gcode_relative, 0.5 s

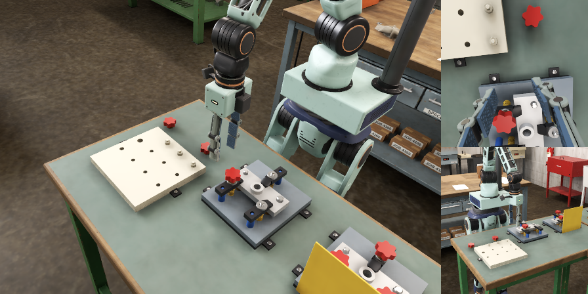R 424 -21 986, 0 0 -100, -99 -14 0, 56. Base. Camera 907 434 1543, -55 -53 -65, -73 68 7

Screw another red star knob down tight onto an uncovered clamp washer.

G91 G1 X-19.5 Y-43.8 Z-18.7 A-0.3 B0.0 C58.2 S56.3
